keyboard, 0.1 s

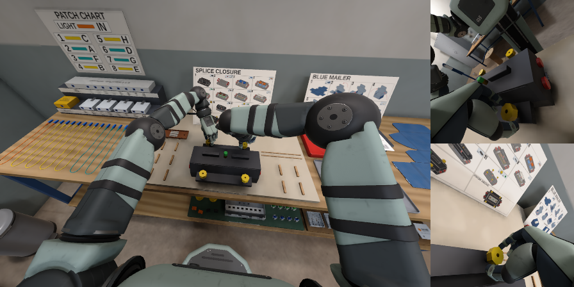R 130 485 417, 0 100 0, 69 0 72, 21, tips 13 16 105, 13 62 106, 5 36 62, -8 34 56. L -29 485 437, 1 100 1, -52 0 85, 21, tips 12 -16 104, 12 -63 105, 6 -36 62, -9 -34 55. Base. Head 6 49. Camera 586, 0 76 66, 100 0 0

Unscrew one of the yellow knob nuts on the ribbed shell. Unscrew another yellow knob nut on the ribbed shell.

R> x1 thumb 0 2 0 index 0 -3 0 L> d1 x1 thumb 1 -2 0 index 1 1 0
